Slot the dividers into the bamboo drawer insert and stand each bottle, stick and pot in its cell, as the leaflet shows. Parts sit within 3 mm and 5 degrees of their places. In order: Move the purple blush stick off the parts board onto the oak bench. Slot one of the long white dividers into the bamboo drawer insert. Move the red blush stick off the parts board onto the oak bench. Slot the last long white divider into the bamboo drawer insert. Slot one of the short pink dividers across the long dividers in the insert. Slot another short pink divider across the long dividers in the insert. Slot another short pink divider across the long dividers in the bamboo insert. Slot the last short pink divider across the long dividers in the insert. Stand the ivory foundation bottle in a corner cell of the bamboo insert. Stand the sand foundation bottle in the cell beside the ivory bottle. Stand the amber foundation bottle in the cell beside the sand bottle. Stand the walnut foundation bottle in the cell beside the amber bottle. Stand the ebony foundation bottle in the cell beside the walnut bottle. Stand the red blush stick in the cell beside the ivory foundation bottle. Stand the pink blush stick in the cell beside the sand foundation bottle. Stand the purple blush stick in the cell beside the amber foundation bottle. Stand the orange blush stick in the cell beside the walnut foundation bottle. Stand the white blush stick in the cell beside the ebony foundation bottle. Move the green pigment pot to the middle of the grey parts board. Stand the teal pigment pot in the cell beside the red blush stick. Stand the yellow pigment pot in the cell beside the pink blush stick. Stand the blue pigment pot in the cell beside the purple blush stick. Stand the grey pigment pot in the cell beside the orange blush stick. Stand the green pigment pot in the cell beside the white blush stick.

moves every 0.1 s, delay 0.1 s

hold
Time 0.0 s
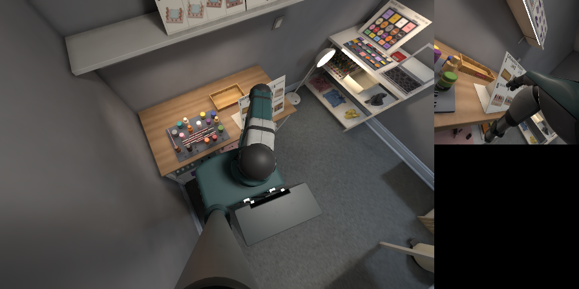C569 R538727349507588547523453585096t515488623i524605624m506606625e545631360 E480569

hold
Ri501500500
Ri502500500m501500500
Rm502500500
Rm502500500
hold
Ri501500500
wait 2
E500490
E501467
E502442
E503430
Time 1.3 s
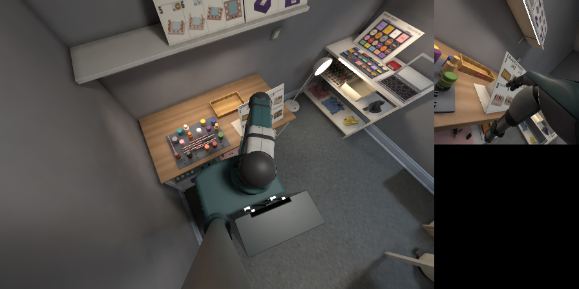C564 R539728348507588547523453585096t515488623i524605624m506606625e545632359 E480565

E502441
hold
hold
hold
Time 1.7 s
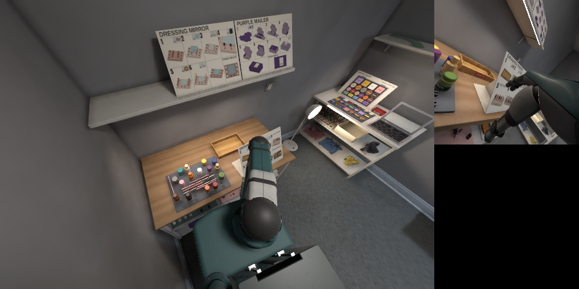C551 R540732344507588547524453585096t515488623i524605624m506606625e547636355 E481551

hold
hold
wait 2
R497498510498498500500t500511501i500485501m500488500
R494496522496495500500
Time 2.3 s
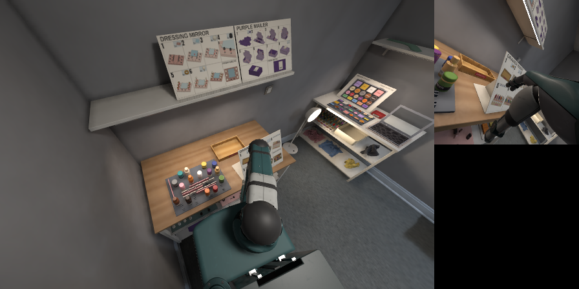C551 R540732344507588547523453585096t515488623i524605625m506606625e547636354 E481551

R489493534494492499500t500514501i500488500m500488500
R485490542493491498500t500512500i500489500m500488500
R481485544492490498500t500512500i500488500m500488500
R477481542492489498500t500511500i500488500m500488500
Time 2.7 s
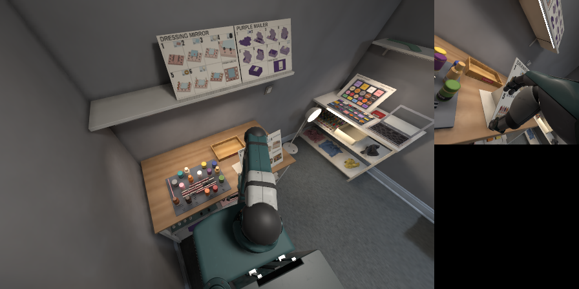C551 R534729359504592539512461591066t515506625i524585626m506588625e540619358 E481551

R474477538492489498500t500511500i500488500m500488500
R472473534492490498500t500510500i500488500m500488500
R470470530492489498500t500509500i500487500m500488500
R468468525493489497500t500510500i500494500m500488500
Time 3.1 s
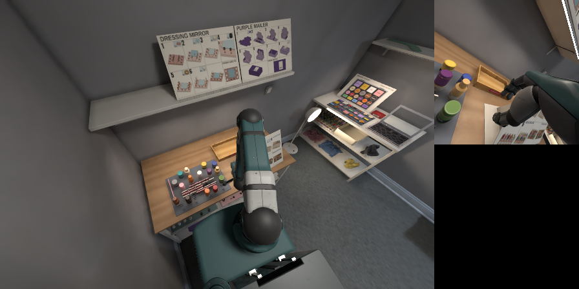C551 R523719375501596528496472596038t515518625i524570626m506573626e528593356 E481551

R467465519493489497500t500510500i500494500m500494500
R467463515493490497500t500510500m500494500
R467462510493490497500t500503499i499495499m500497499
R467461506493490497500t501513496i499491498m500491497
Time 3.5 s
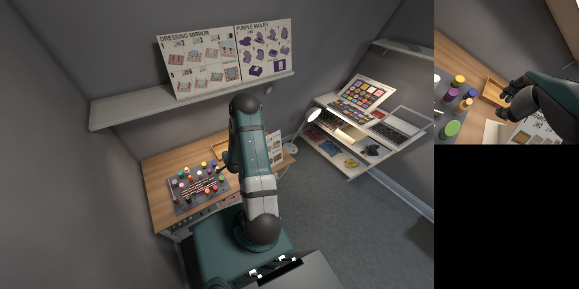C551 R509703383503598518479483596018t515530625i524562626m506563626e519570345 E481551

R468460501493490497500t500505499i500497499m500498499
R469459497494490497500t501511497i499496498m500496498
R471460492494491497500t499496502i500505501m500503502
R473462490494491497500
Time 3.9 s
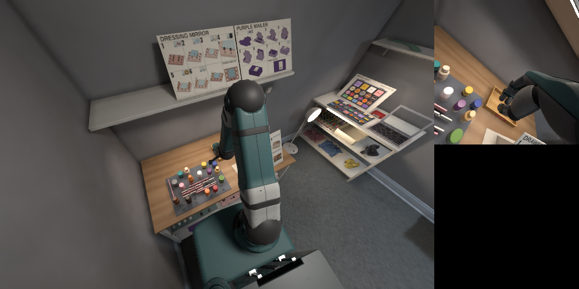C551 R496686382506599510464493593003t516539622i523556624m506558623e514553329 E481551

R479471491495493498500
R486481494497496499500
R493491497499498499500
R497497499
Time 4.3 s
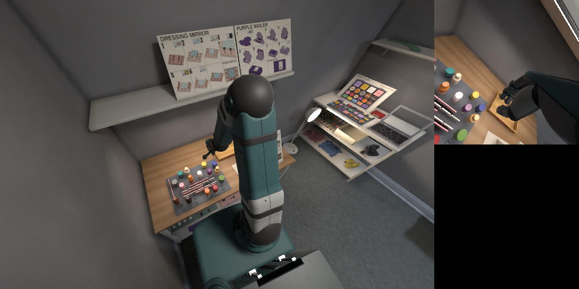C551 R489674379508600504456500590013t515533624i523561625m506561626e514543316 E481551

hold
R499500500500500500500
R500501500
R500503500
R500507500e500507500
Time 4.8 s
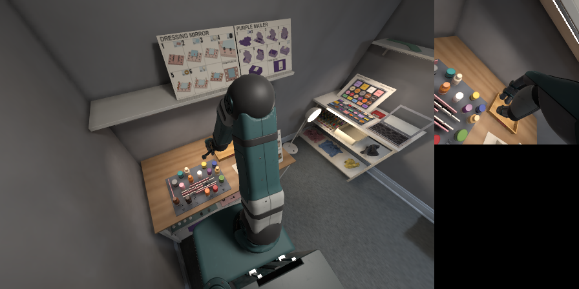C551 R489674379508600504455500590013t515533624i523561625m506561626e514543315 E481551

R500512501e501513499
R500517500e501518498
R500520500e500521500
R500525500e499523503
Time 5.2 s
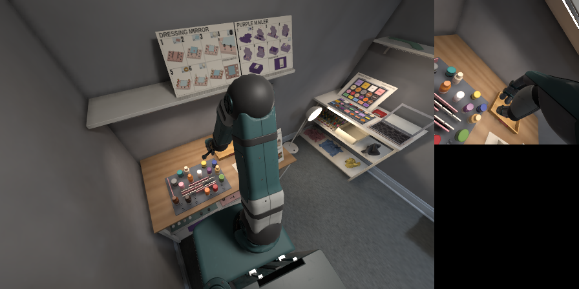C551 R489674379508600504456500590013t515533624i523561625m506561626e514543315 E481551

R500526500e499524504
R500524500e499523502
R500521500e500521500
R500521500e500521500
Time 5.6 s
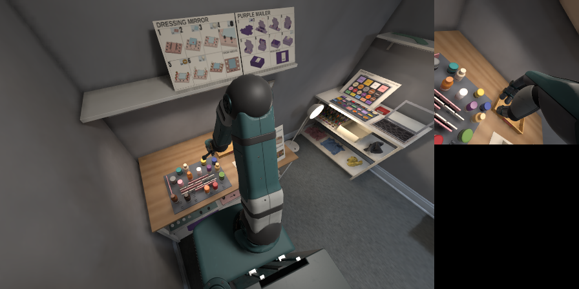C551 R489676379508600504456500590013t515533624i523561625m506561626e513544316 E481551

R500521500e500521500
R500521500e500521500
R500520500e500520499
R500520500e500521500
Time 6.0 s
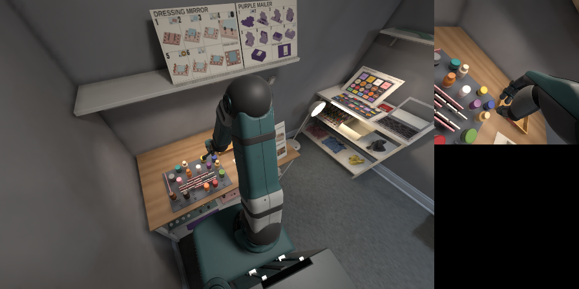C551 R488676379508600504455500590013t515533624i523561625m506561626e513544316 E481551

R500519500e500520499
R500520500e500520500
R501521500e500521501
R501520500e500520499
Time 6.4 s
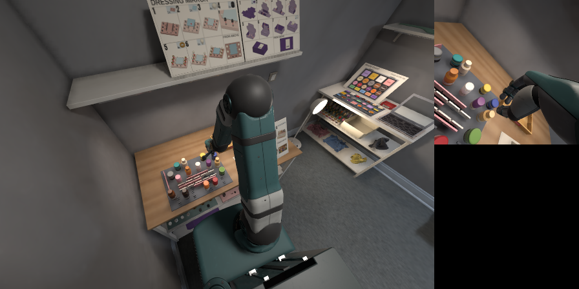C551 R488676379508600504455500590013t515533624i523561625m506561626e513544316 E481551

R500520500e500521499
R500521500e500521500
R500520500e500520500
R500519500e500519499
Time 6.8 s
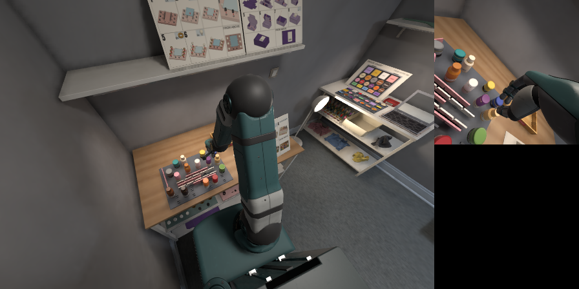C551 R489676379508600504456500590013t515533624i523561625m506561626e513544316 E481551

R500520500e500520500
R500520500e500520500
R500518500e501519498
R500514500e502517495
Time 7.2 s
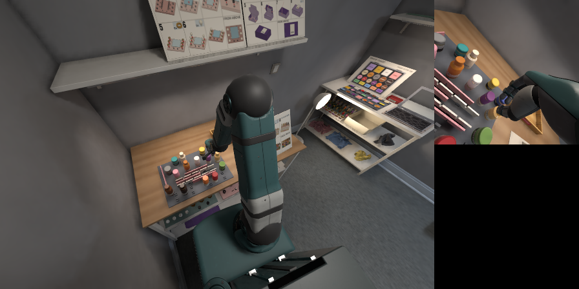C551 R489676379508600504456500590013t515533624i523561625m506561626e513544316 E481551

R500509500e502512496
R500504500e501505498
hold
hold
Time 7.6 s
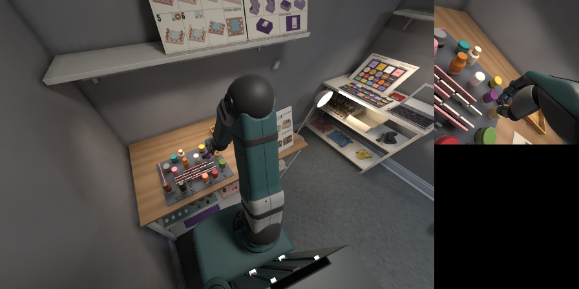C551 R489674379508600504456500590013t515533624i523561625m506561626e514543315 E481551

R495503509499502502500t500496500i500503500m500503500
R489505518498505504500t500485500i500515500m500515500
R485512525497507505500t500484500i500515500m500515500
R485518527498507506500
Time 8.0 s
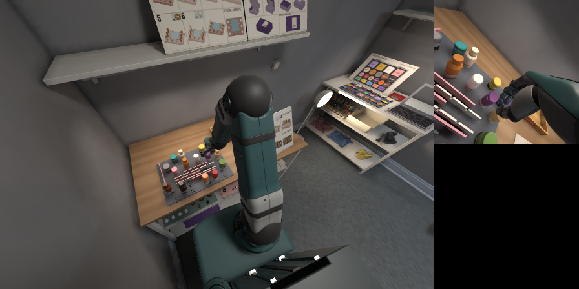C550 R487675381506600503458500591017t515531624i523563625m506563626e513545318 E481551

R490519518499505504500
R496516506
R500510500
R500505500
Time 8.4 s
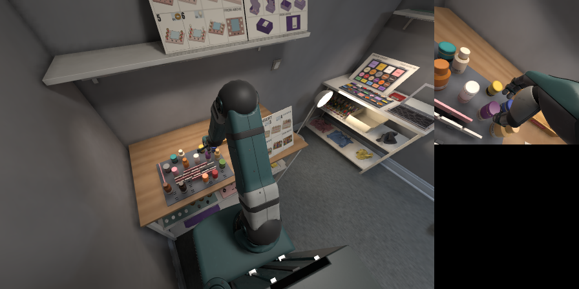C551 R482683390500600500465500594045t515516624i523577625m506577626e509552326 E481551

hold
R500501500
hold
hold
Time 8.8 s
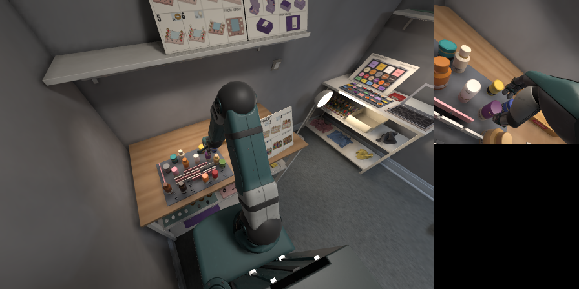C551 R481684390500600500465500594045t515516624i523577625m506577626e509553327 E481551

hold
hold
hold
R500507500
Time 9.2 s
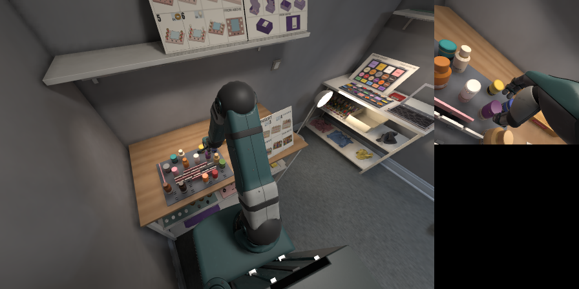C551 R482684390500600500465500594045t515516624i523577625m506577626e509553327 E481551

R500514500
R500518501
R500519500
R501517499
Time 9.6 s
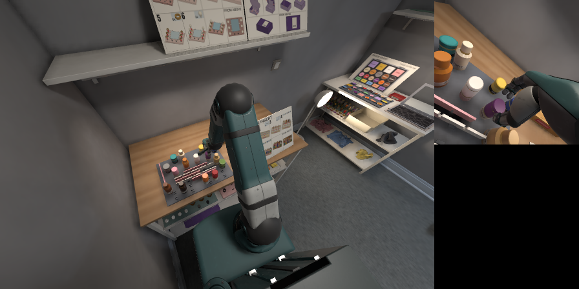C551 R481689390500600500465500594045t515516624i523577625m506577626e508556330 E481551

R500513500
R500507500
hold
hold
